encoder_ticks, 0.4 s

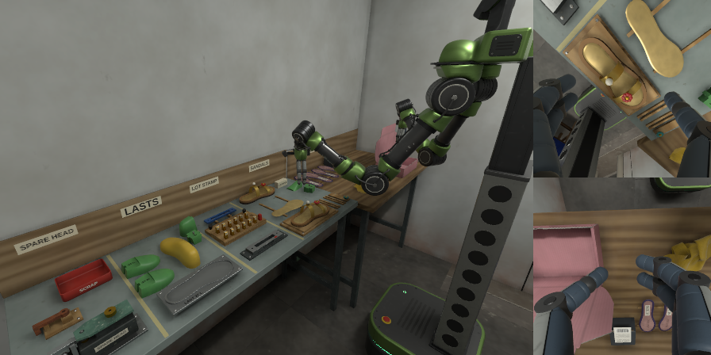R joints 28 15 124 -35 -110 -143, 429 -476 1072, 0 0 -100, -7 100 0, 32, tips 0 -25 145, 12 24 147, -12 24 147. L joints 25 24 103 39 -106 129, 573 375 1044, 0 0 -100, 71 -70 0, 101, tips 0 59 146, 12 -59 147, -12 -59 147. Torso joints 674. Base. Camera -136 1294 1504, 66 -65 -37, -71 -71 -2
2372,2218,3456,1648,793,416,32,0,-25,145,12,24,147,-12,24,147,2332,2326,3220,2493,836,3517,101,0,59,146,12,-59,147,-12,-59,147,674,0,0,2048

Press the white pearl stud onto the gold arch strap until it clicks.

2372,2217,3458,1649,793,416,32,0,-25,145,12,24,146,-12,24,147,2347,2379,3150,2496,842,3497,100,0,59,146,12,-58,147,-12,-59,147,674,0,0,2048
